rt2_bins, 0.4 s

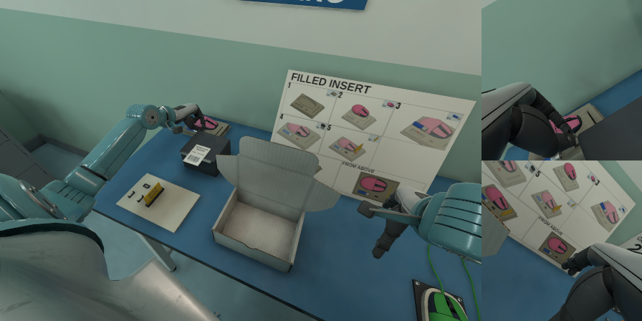R 470 -73 122, 0 0 -100, 100 0 0, 96, tips 15 -12 123, 21 106 124, 4 106 125. L 554 513 47, 40 -16 -90, -90 -24 -36, 0, tips 15 -39 124, 17 -55 125, 6 -45 63. Base. Head 36 47. Camera 157 47 502, 55 41 -73, 59 -81 0

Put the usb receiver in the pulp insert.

0 128 128 128 128 128 128 0 128 128 128 128 128 128 128 128 128 129 127 128 127 127 128 254 128 128 128 128 128 128 128 128 128 128 128 128 128 128
